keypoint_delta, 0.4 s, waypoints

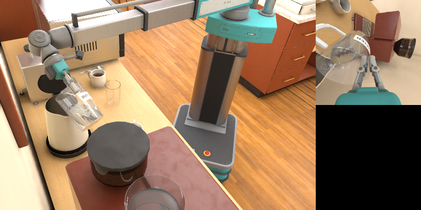R -234 585 720, 65 52 -56, 37 -86 -36, 3. Camera 908, 4 66 75, 100 -6 0

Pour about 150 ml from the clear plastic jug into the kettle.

R496499504507485494503492498
